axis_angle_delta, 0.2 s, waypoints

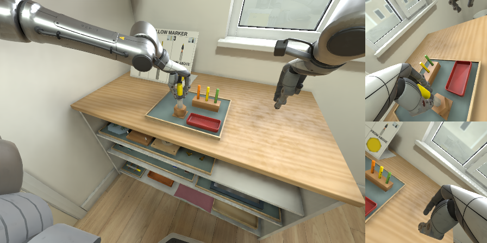R 541 -171 182, 0 0 -100, 99 -16 0, 10, tips 15 31 134, 17 69 135, 7 47 80, -11 43 71. L 613 152 112, -1 1 -100, -72 69 1, 12, tips 16 -36 134, 27 -64 136, 6 -64 135, -11 -45 61. Base. Camera 135 20 416, 72 18 -67, 24 -97 0

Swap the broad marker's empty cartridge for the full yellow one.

right position: 0.0 0.0 0.0; rotation: -0.75 -0.65 0.10 0.1; gripper: 1.0; thumb: 0.0 0.0 0.0; index: 0.0 0.1 0.0; middle: -0.1 0.0 0.0; ring: 0.0 0.0 0.0
left position: 0.0 -0.1 0.0; rotation: 0.01 -0.04 1.00 22.5; gripper: 0.0; thumb: 0.1 -1.7 -0.6; index: -0.3 0.8 -0.3; middle: 0.0 0.8 -0.4; ring: 0.0 0.0 0.0
base: 0.0 0.0 0.0
